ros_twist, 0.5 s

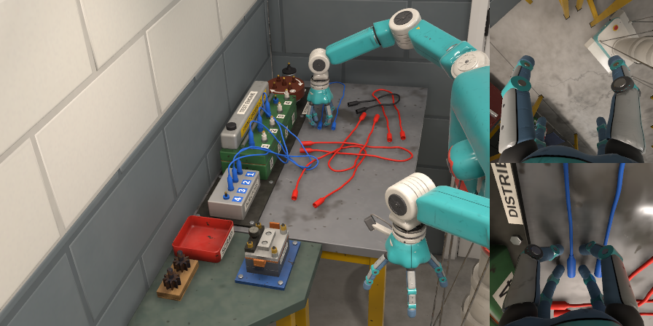R 437 -596 813, 1 7 -100, -57 82 5, 36, tips 0 -24 123, 24 0 123, 0 25 123, -25 0 123. L 328 346 984, 0 -1 -100, -1 -100 1, 126, tips 0 73 123, 73 0 123, 0 -73 123, -73 0 123. Base. Camera 528 1243 1881, 8 -83 -55, -100 -4 -9

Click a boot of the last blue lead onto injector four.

right_twist: {linear: {x: -0.001, y: 0.000, z: 0.000}, angular: {x: 0.00, y: 0.00, z: 0.00}}
right_gripper: {position: 0.023}
right_thumb: {thumb_x: 0.000, thumb_y: 0.014, thumb_z: 0.000}
right_index: {index_x: -0.015, index_y: 0.000, index_z: -0.001}
right_middle: {middle_x: 0.000, middle_y: -0.015, middle_z: 0.000}
right_ring: {ring_x: 0.017, ring_y: 0.000, ring_z: 0.000}
left_twist: {linear: {x: 0.000, y: 0.000, z: 0.000}, angular: {x: 0.00, y: 0.00, z: 0.00}}
left_gripper: {position: 0.126}
left_thumb: {thumb_x: 0.000, thumb_y: 0.000, thumb_z: 0.000}
left_index: {index_x: 0.000, index_y: 0.000, index_z: 0.000}
left_middle: {middle_x: 0.000, middle_y: 0.000, middle_z: 0.000}
left_ring: {ring_x: 0.000, ring_y: 0.000, ring_z: 0.000}
cmd_vel: {linear: {x: 0.000, y: 0.000}, angular: {z: 0.000}}
